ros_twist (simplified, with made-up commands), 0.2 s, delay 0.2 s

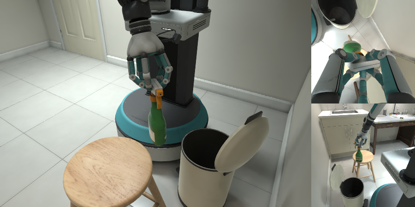R 505 286 710, 16 33 -93, 99 -10 13, 21, tips 0 -27 145, 24 -10 144, 3 17 141, -7 9 137, -18 2 141. Camera 935 585 1002, -69 -46 -56, -55 83 -2

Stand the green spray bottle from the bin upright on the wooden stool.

twist: {linear: {x: 0.197, y: -0.129, z: 0.000}, angular: {x: -0.04, y: 0.04, z: -0.48}}
gripper: {position: 0.006}
thumb: {thumb_x: 0.000, thumb_y: 0.000, thumb_z: 0.000}
index: {index_x: 0.005, index_y: 0.001, index_z: 0.005}
middle: {middle_x: 0.000, middle_y: 0.000, middle_z: 0.000}
ring: {ring_x: 0.000, ring_y: 0.000, ring_z: 0.000}
little: {little_x: 0.000, little_y: 0.000, little_z: 0.000}
